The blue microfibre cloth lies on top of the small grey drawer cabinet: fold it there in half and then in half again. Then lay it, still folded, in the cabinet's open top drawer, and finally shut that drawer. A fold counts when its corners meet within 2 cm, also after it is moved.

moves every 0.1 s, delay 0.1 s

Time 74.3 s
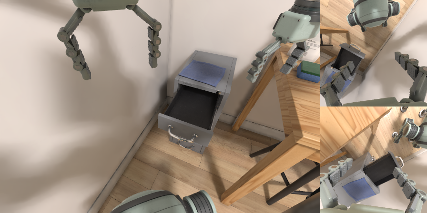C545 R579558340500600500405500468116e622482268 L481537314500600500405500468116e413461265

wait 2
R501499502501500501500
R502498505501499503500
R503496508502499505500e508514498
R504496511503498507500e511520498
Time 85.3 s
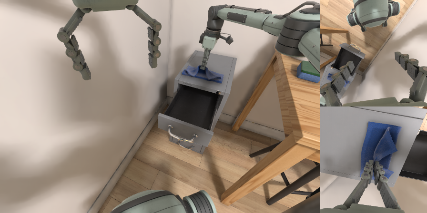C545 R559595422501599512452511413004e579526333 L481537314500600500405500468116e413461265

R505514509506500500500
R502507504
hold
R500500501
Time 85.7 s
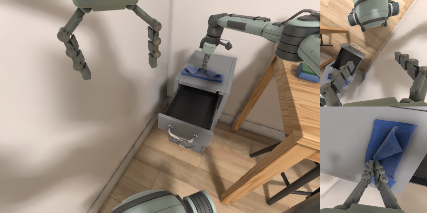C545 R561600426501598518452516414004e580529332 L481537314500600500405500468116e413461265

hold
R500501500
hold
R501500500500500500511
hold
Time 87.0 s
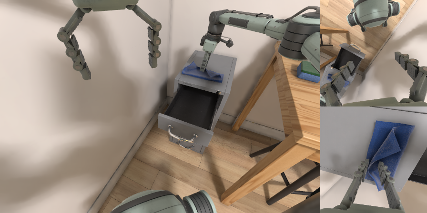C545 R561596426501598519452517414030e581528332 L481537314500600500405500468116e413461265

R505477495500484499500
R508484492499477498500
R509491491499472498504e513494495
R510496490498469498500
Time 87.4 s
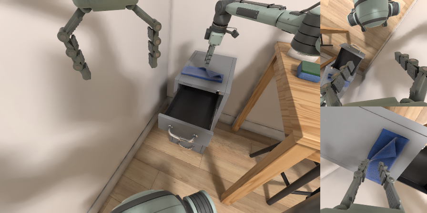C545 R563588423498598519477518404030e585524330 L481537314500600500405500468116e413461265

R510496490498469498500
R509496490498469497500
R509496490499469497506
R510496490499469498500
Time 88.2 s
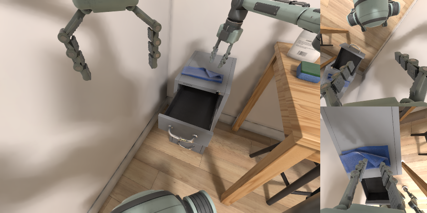C545 R572584414492599509567512427040e594523326 L481538314500600500405500468116e413461265

R509496491499474498500
R506498494499483499500
hold
hold
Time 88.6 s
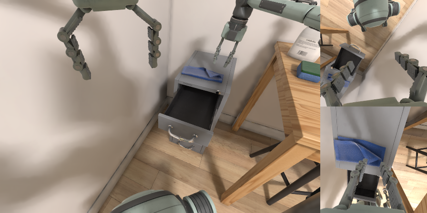C545 R575583411492600505587509452040e596522324 L481537314500600500405500468116e413461265

R500500500500500500500
hold
R500500500500501500503
R497501503500510500500
R494504507500522501500
R491505509501528502500
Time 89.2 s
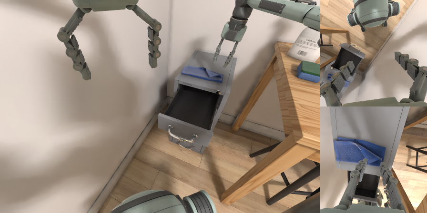C545 R575583411493600505584509446040e595522325 L481537314500600500405500468116e413461265

R491506509501530502500
R492505509501530502500e493498505
R492505509501530501500
R492504510501530501500
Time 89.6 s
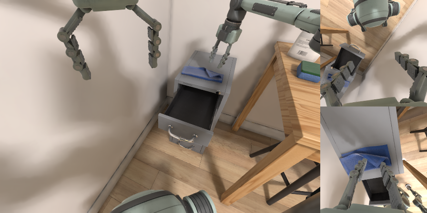C545 R571586415493599509552511415043e592523326 L481537314500600500405500468116e413461265

R492506509501530502500
R491506509501530502500
R492505509501529502500
R492505509501529502500
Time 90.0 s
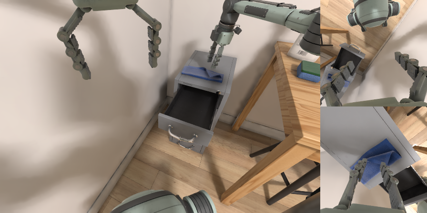C545 R567588420496599513508513401043e588524329 L481537314500600500405500468116e413461265

R492506509501530501500
R492507508501528501500e485500506
R494509507501524501500e487499505
R497511505501515501500e491504505
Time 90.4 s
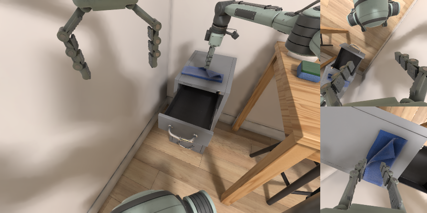C545 R564590424500599515464514408043e582525331 L481537314500600500405500468116e413461265

R499515503500506501500
R500516502
R501514501
R500508500
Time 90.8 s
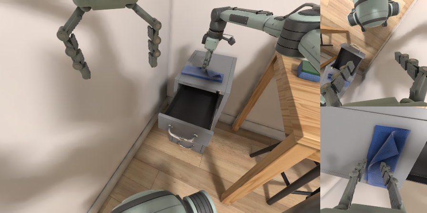C545 R563596425501599515451514414043e579527333 L481537314500600500405500468116e413461264

R500503500
R500500500
hold
R500500500500500500493
R501500502
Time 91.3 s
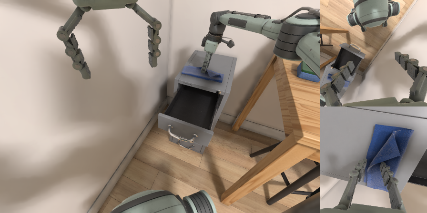C545 R563598425501599515452514414043e578528333 L481537314500600500405500468116e413461265

R501500503500500499483
R501501503
R502501503500500500484
R502501503
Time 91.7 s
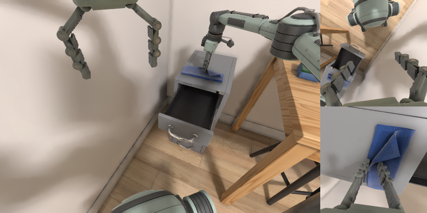C545 R563599426502599515452514414026e576529334 L481537314500600500405500468116e413461265

R500501501
hold
hold
R500500501
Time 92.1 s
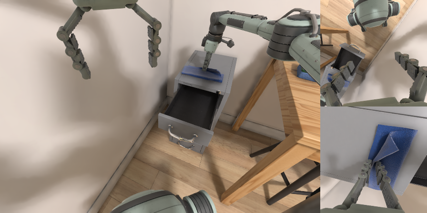C545 R564599427502599515452514414014e575529334 L481537314500600500405500468116e413461265

R500500501500500500493
R500500500500500500493
R500500500500500500493
R500500500
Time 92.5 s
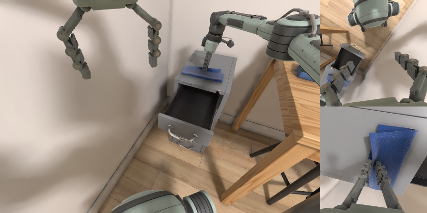C545 R564599427502599515452514414014e575529334 L481537314500600500405500468116e413461265

hold
R500500500500500500495
hold
hold
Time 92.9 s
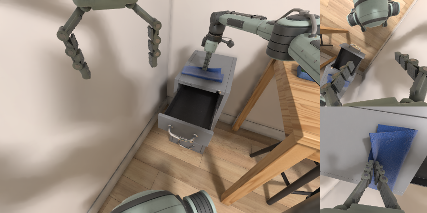C545 R564599427502599515452514414003e575529334 L481537314500600500405500468116e413461265

hold
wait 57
R500493496
R499485491
R500483488
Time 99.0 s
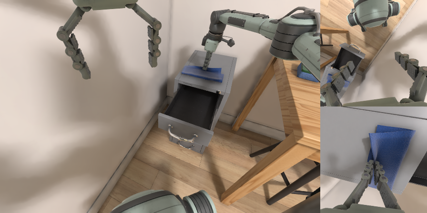C545 R564597426502599515452514414003e577529333 L481537314500600500405500468116e413461264

R501488488
R504501497
R505512508
R504516511
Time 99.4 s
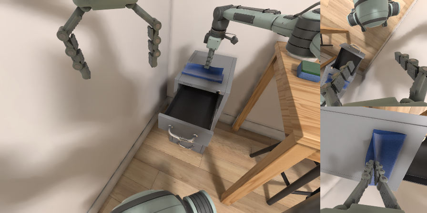C545 R565594424502599516452514414003e584526331 L481537314500600500405500468116e413461265

R503513507
R501507504
hold
hold
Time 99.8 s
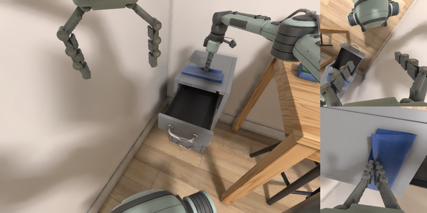C545 R566599426501599515452514414003e578529333 L481537314500600500405500468116e413461264

hold
hold
R500499500500500500512
R500499500500500500522
R500498500
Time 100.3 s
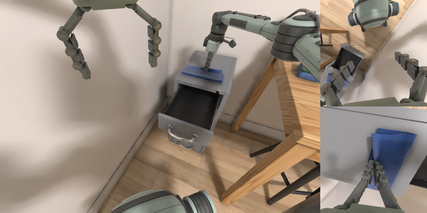C545 R566599426502599515452514414003e577529333 L481537314500600500405500468116e413461265

R500498500500500500527
R500497500
R500495500
R500487500
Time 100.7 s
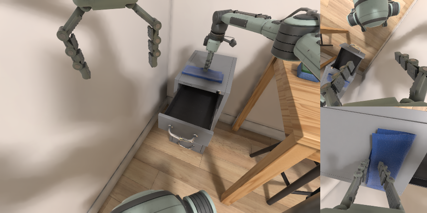C545 R566598426502599515452514414030e578529333 L481537314500600500405500468116e413461265

R501480499500498500500
R502478496500491499500e510486496 Le500499500
R504479494500483499500
R506486492499476499500
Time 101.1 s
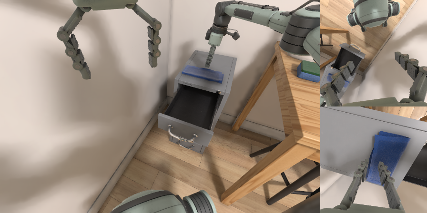C545 R566589425501599516461515409030e580525332 L481537314500600500405500468116e413461265

R507493490499471499504
R507496489499469498500
R508496489499469498500
R507496490499470499500
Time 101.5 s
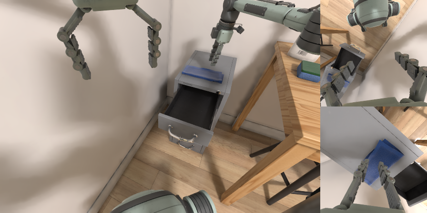C545 R569586421497599514504514401031e587523329 L481537314500600500405500468116e413461265

R507497489499470499507e510495496
R507497489499469498500
R507496490499469498500
R508497490499470498500
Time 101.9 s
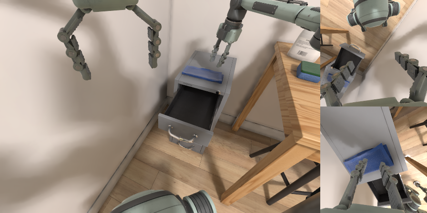C545 R572584416493599510549512414040e592522326 L481537314500600500405500468116e413461265

R507497489499470498500
R507497489499471498500
R507497491499475499500
R504498495499485499500
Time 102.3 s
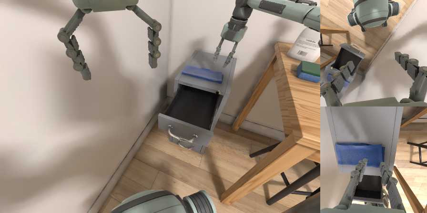C545 R575583411493600506582509443040e596523324 L481537314500600500405500468116e413461265

hold
hold
R500500500500500500500
R500501500
R503508500500499500500
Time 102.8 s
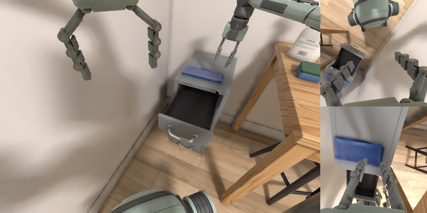C545 R576583410493600505587509451040e596523324 L481537314500600500405500468116e413461265

R507516499
R510523498500498501500
R511528498e504508499
R509530499500498500500
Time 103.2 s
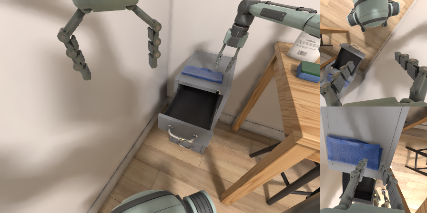C545 R579591410492600504588509453040e597525323 L481537314500600500405500468116e413461265

R506528499
R503521499
R501513500
R500506500
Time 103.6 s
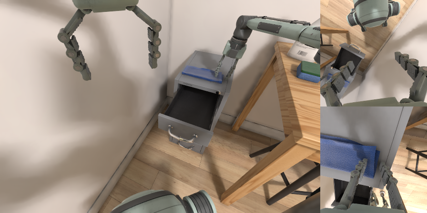C545 R582602409492600504588509454040e598529323 L481538314500600500405500468116e413461265

R500503500
hold
hold
R500502500499500500460
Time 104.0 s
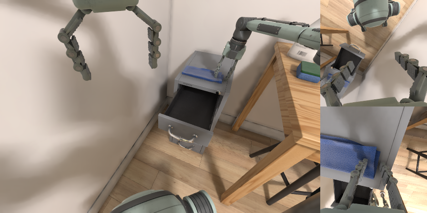C545 R582602410492600505588509454040e598530323 L481538314500600500405500468116e413461265

hold
hold
R501502500500500499500
hold
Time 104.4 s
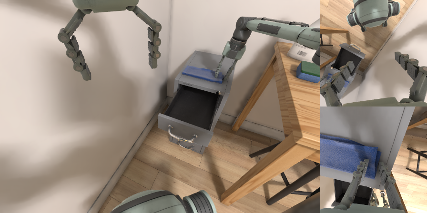C545 R581602410491600504588510454027e597530323 L481538314500600500405500468116e413461265

hold
R501503499
hold
hold
hold
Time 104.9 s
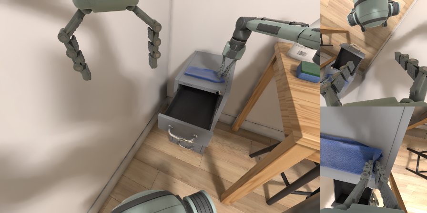C545 R581602410492600505588509454006e597530323 L481538314500600500405500468116e413461265

R499494500
R496485501
R492477504499500499500
R487474506499500497500
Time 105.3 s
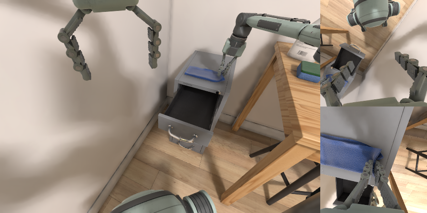C545 R580598410492600504588509454006e597529323 L481538314500600500405500468116e413461265

R484474508499500496500
R482477509499500496500
R485483508499500496500
R489488506499500497500
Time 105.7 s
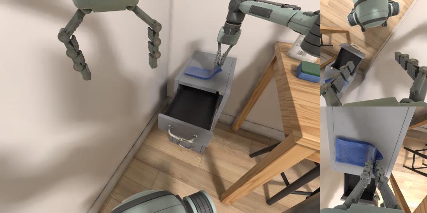C545 R573587414498600502589503454006e590525328 L481538314500600500405500468116e413461265

R494494503500500498500
hold
R500500500500500500500
hold
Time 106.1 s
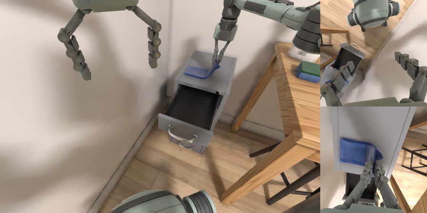C545 R571585415500600502589501454006e586523330 L481538314500600500405500468116e413461265

hold
R493497503502500500500e498495502
R484494507504500499500
R476496511505500499500
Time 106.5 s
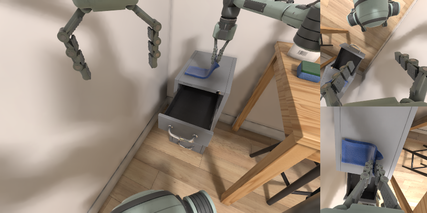C545 R569583416500600504589502454006e585522330 L481537314500600500405500468116e413461265

R473503513505500500500
R473510513506500500500
R474515513506501500500
R476519512505500501500
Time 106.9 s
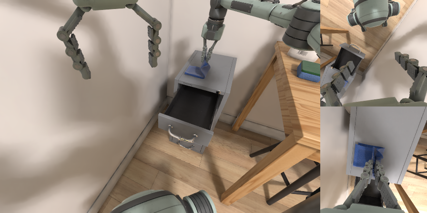C545 R557585422501599512589505454006e580522332 L481537314500600500405500468116e413461265

R480520510505500501500
R485517507504500501500
R490512505503500500500
R495507502502500500500
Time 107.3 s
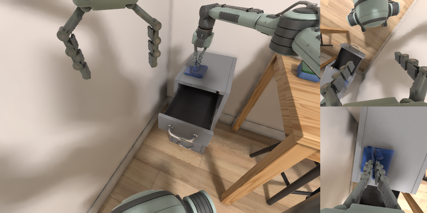C545 R549593426500598518589508454006e576526334 L481537314500600500405500468116e413461265

R498502501
hold
hold
hold
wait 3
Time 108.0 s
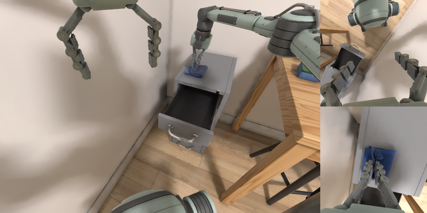C545 R548594426500598519589509454006e575527334 L481537314500600500405500468116e413461265

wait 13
R500503500
R500505500
hold
R500501500500500500512
hold
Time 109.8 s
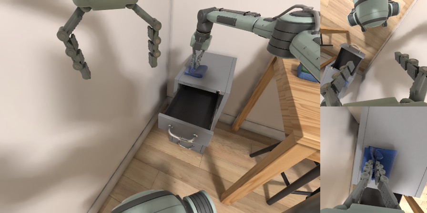C545 R548595426500598519589509454006e575528334 L481537314500600500405500468116e413461265

R500500500
hold
R500499500500500500512
hold
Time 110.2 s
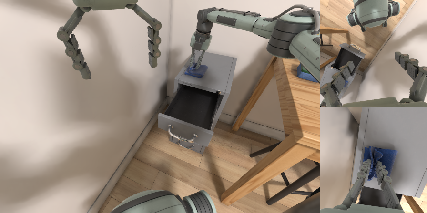C545 R548595426500598519589509454018e575528334 L481537314500600500405500468116e413461265

R500498500500500500511
R500497500
R500494500
R500489500e502492500
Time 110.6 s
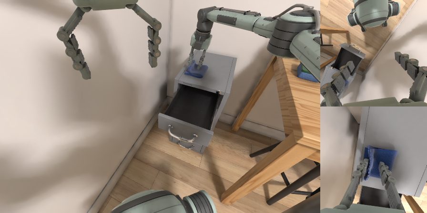C545 R548595426500598519589509454034e575527334 L481537314500600500405500468116e413461265

R501483500500500500505e502488498
R506477498499500500500
R511476497498500500500
R512480497497500500500
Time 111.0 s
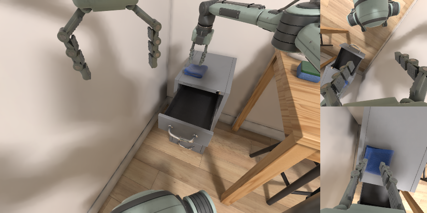C545 R550588426500598519589508454040e576523334 L481537314500600500405500468116e413461265

R510487497
R505494498499500500500
hold
hold
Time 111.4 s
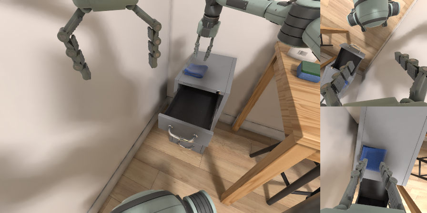C545 R554581424500599516589507454040e577521333 L481537314500600500405500468116e413461265

hold
R498508501500500498500
R495516503500500497500
R492524505500500496500
